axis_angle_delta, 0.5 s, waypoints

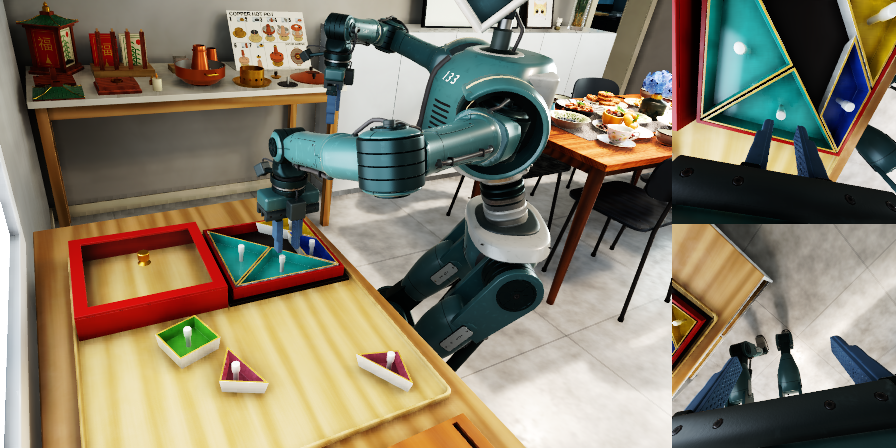R 373 -184 236, 0 0 -100, 0 -100 0, 110. L 404 248 88, -1 -1 -100, -81 -59 1, 27. Base. Camera 255 1090 617, 6 -87 -49, -99 -11 8

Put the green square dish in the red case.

right position: 0.0 0.0 -0.1; rotation: -0.22 0.97 0.05 0.1
left position: 8.6 16.7 -0.1; rotation: -0.02 -0.01 1.00 5.4
base: 0.0 0.0 0.0
